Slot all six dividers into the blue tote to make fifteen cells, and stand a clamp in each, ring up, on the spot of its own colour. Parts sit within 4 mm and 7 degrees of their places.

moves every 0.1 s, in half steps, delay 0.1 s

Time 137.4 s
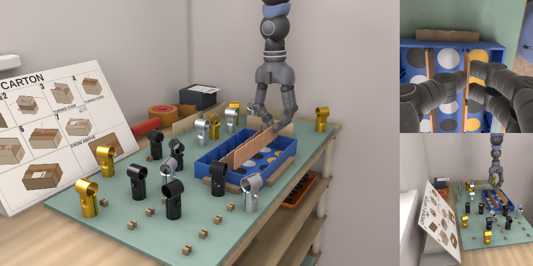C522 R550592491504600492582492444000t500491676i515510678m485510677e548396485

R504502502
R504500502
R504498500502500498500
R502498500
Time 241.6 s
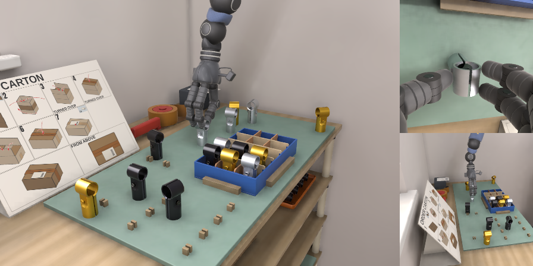C522 R500595509487597479448475419031t500473676i515527678m485526678e556409504

Rt500499501m500499500
Rt500503499i500499500m500497499
Rt500509497i500496499m500494498
R502494500t500515495i500492498m500490497
R504470498i500491497
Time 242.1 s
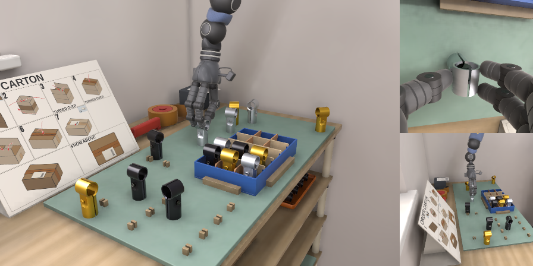C522 R500595509487597479448475419029t500474676i515525678m485524678e556409504

R506440495i500490497m500489497
R515416483e522442482
R529412468e524434476
R548430448
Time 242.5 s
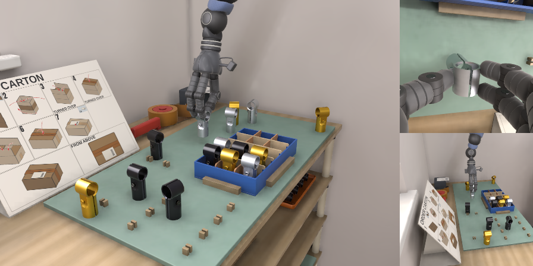C522 R501583507487597479448475419028t500475676i515525678m485524678e561396500

R564454431500502500500
R577482414
R584498407
R586506405500502498500e499494492
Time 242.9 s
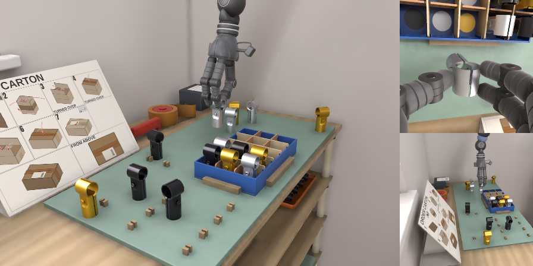C522 R515575491486597480447475419028t500475676i515525678m485524678e566386497

R580508412e493500493
R562510433e490510499
R542512457e488518505
R522510480
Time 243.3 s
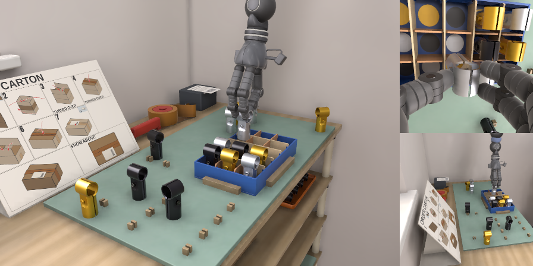C522 R530578475486597480446476419028t500475676i515525678m485524678e566386496

R509506493
R504502498
hold
hold
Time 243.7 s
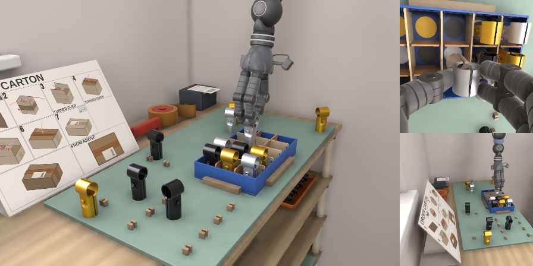C522 R531579473487597480446476419028t500475676i515525678m485524678e565387496

hold
R502516498498498502500
R502536498494496503500
R502552500494496503500
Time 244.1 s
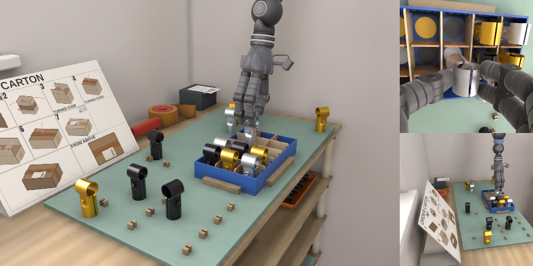C522 R531582473486597479447475419028t500475676i515525678m485524678e563391498

R502552500
R504542500500498502500
R502528498
R504514498
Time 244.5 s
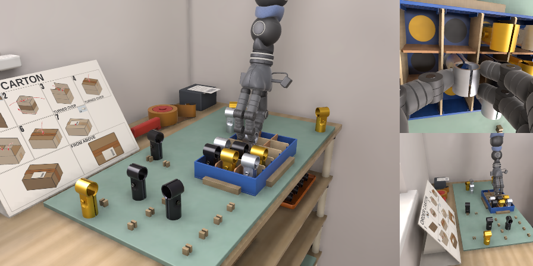C522 R531592473485596476449472419028t500475676i515525678m485524678e559400502

R504504498t500509497i500493497m500492497
R502500500t500503499i500497499m500497499
Rt500499500i500501500m500501500
R502498502t500498500i500502500m500502500
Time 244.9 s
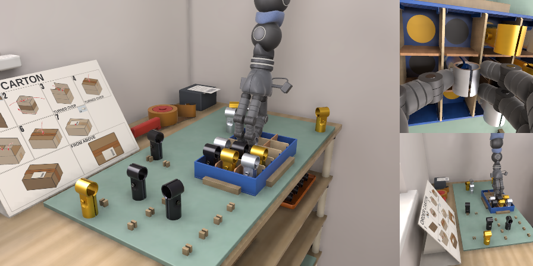C522 R531594473485596476449472419029t500474676i515525678m485525678e558402502

Rt500498500i500502500m500502500
hold
Ri500501500
Rm500502500
hold
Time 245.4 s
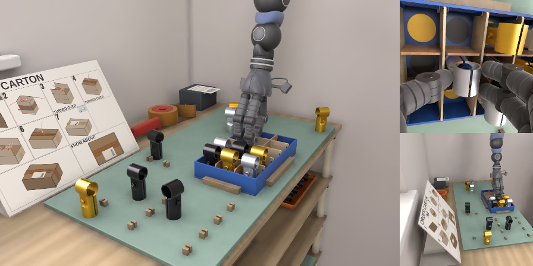C522 R531594473485596476449472419035t500471676i515528678m485529678e558402502

Rt500499500m500501500
hold
R502494500
R494476501
R482458502500502500500t500496500i500504500m500503499
R457450508500506500500
R431456514500508500500m500503500
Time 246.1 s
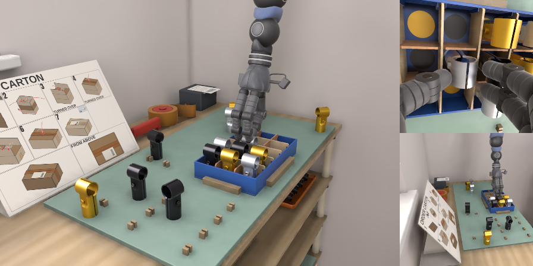C522 R528589474485596476448472419038t500469676i515530678m485530678e561396500

R408468520502510500500i500501500
R394480521502512498500
R388490523502512498500e476526496
R388496525502512500500e470536498
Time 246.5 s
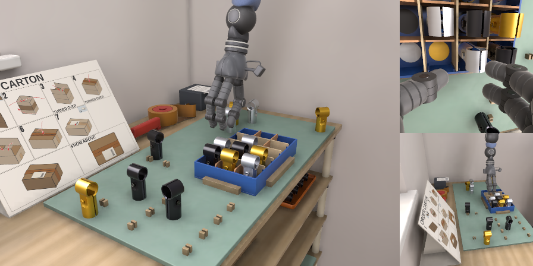C522 R508583478484596478442473423042t500467676i515532678m485532678e560396499

R390500525502512500500
R390500523502512500500
R394502521502512500500
R402502522502512500500
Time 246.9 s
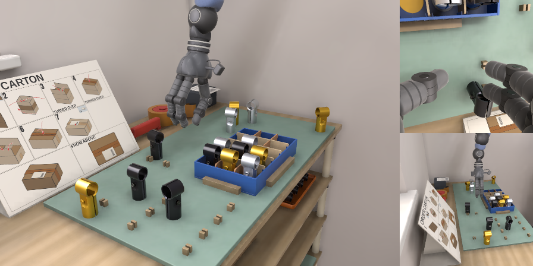C522 R484584484484597481435475428042t500467676i515532678m485532678e555404500

R426502518502508500500
R453502510502506502500
R478500504
R492500503
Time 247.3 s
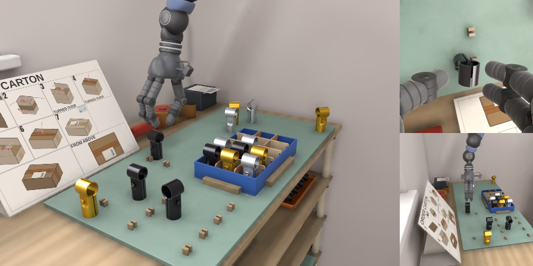C522 R469585487483597482431476432042t500467676i515532678m485532678e551410500

R500500502
hold
hold
hold
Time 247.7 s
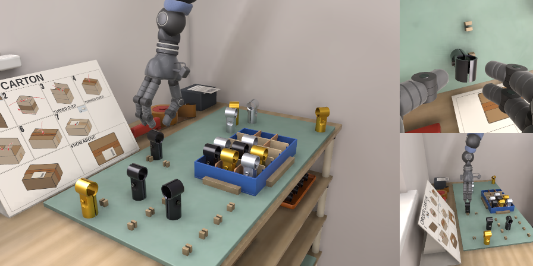C522 R469585487483597483431476432042t500467676i515532678m485532678e551410500

R500518496t500501500i500499500m500499500
R497536494500498500500t500506499i500496499m500495499
R495542494t500502500i500499500m500498500
R497532494t500506499i500495499m500495499
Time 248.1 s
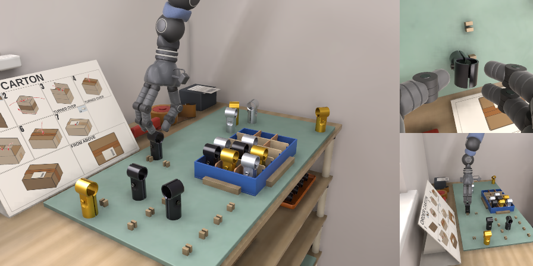C522 R467592486483597482432476431037t500470676i515529677m485529678e549416501

R500518496t500503501i500496501m500496501
R502506496t500503501
R502500498t500503501i500497501m500496501
Rt500499500i500495500m500501500
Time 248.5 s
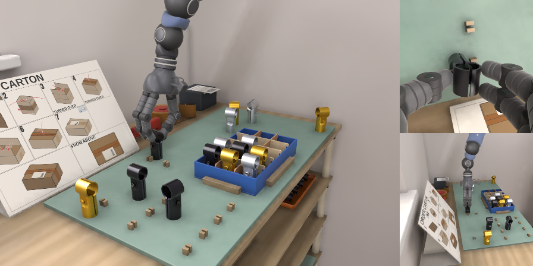C522 R467595485483597482432476431031t500473677i515526678m485526679e548419501

Rt500503499i500497499m500497499
Rt500508497i500494498m500493497
Rt500514496i500491497m500489497
Rt500514495i500490497m500489497
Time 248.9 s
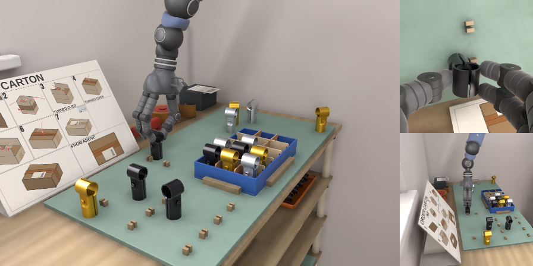C522 R467595485483597482432476431028t500474676i515525678m485525678e547419501

R504492500e493506493
R506470499
R508442497
R524412496500498500500
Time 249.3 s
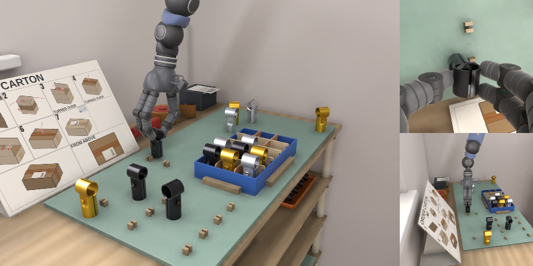C522 R467590485483597483432476431028t500474676i515525678m485525678e549414500

R543396492500496500500
R568400484500494500500
R588418477500494498500
R604440475498494498500e543434490
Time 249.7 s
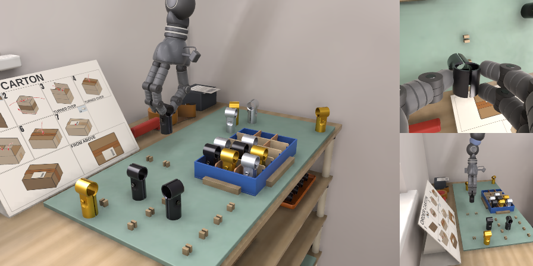C522 R480571482483597483434476429028t500474676i515525678m485525678e560394497

R613460473498492500500
R619478472498490500500
R621488470500490498500
R621496470500492498500e522476496
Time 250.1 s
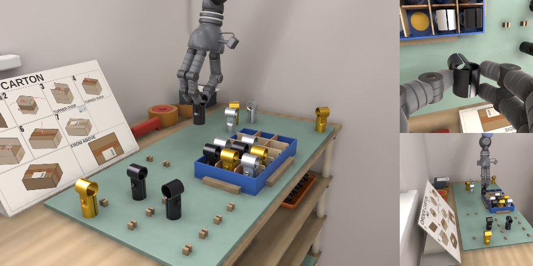C522 R504565476484597481439475425028t500474676i515525678m485525678e569382496

R623504468500492498500e516482497
R621512468498490498500e510494503
R619520470498492498500
R606532475500492498500
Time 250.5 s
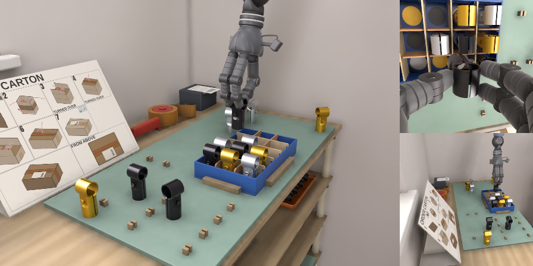C522 R529568469485597480443476422028t500474676i515525678m485525678e573379496

R590542479500494500500
R559544485500496500500
R533538493500498498500
R512524495
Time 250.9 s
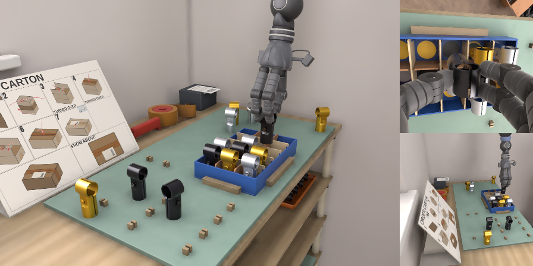C522 R542577466486597480445476420028t500474676i515525678m485525678e570386499

R506512497
hold
hold
hold
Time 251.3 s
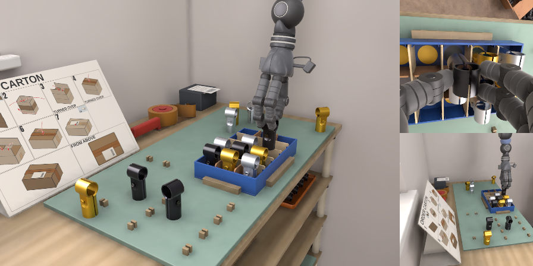C522 R542579466487597480445476420028t500474676i515525678m485525678e569387500

hold
R500516500
R500536500498498502500
R500552498
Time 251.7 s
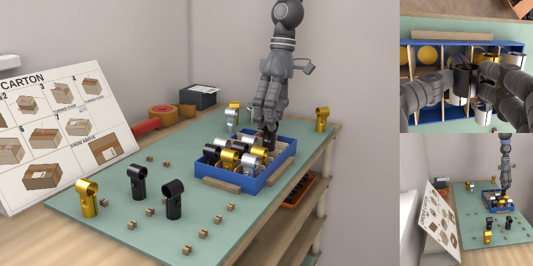C522 R542583466487597480446476420028t500474676i515525678m485525678e566391501

R500554500
R502544498
R504528498
R504512500
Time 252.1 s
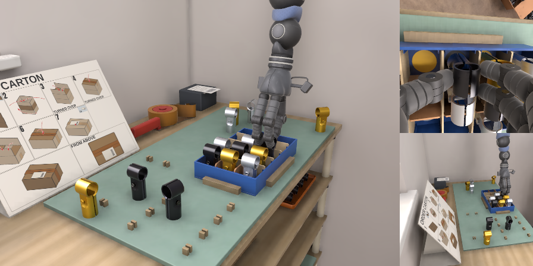C522 R542593466486597479446475419028t500474676i515525678m485525678e561401504

R504504500t500510497i500492498m500492498
R502500500t500503499i500497499m500497499
Rt500499500i500501500m500501500
R502498500t500498500i500502500m500502500
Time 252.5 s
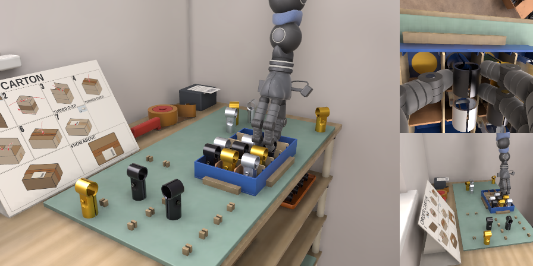C522 R542594466486597479446475419031t500473676i515526678m485526678e560402504

Rt500498500i500502500m500502500
hold
Ri500501500m500501500
Ri500501500
Rm500501500
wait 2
R501476514500498500500
R497458534500494500500t500496500i500504500m500504500
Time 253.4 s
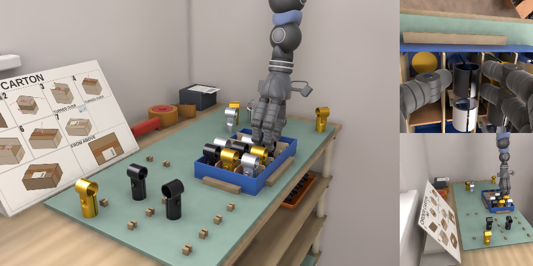C522 R542594466486597479446475419034t500471676i515528678m485528678e561401504

R490452569500490502500
R486460597500484500500i500503500
R482470619500482500500
R479478627500480500500
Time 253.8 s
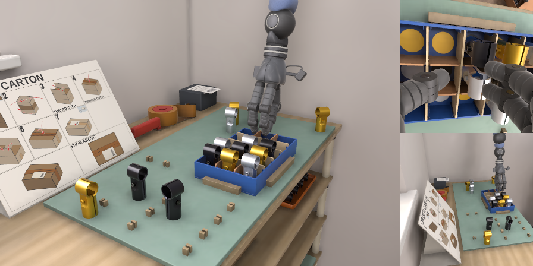C522 R540585482488597478454475415042t500467676i515531678m485531678e567392502

R479486629500480500500
R479490629500480500500
R481494629502480500500
R481496627502480500500
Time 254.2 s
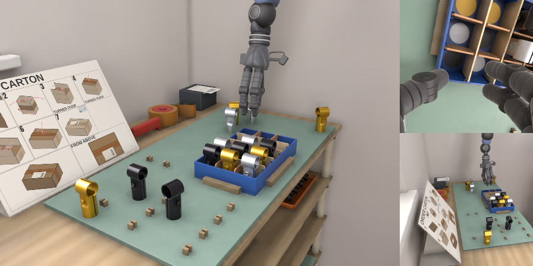C522 R535583509491597476467475409042t500467676i515531678m485532678e567393503

R479498627502480500500
R479498627502480500500
R482500625502480500500e474562520
R482502617502482500500
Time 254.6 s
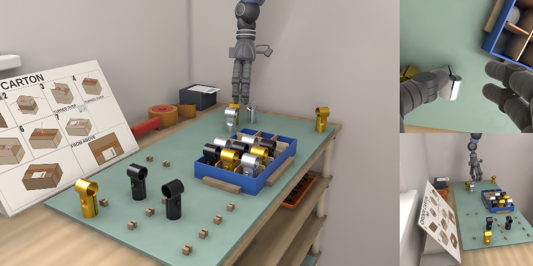C522 R531583536495597476481475405042t500467676i515531678m485532678e564402507

R487506589502486500500
R491506557502490502500
R496504528
R499502510
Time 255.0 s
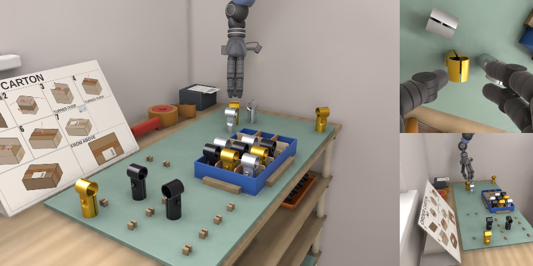C522 R528585554497597475490475404042t500467676i515531678m485532678e562409510

R500500502502500500500
hold
hold
hold
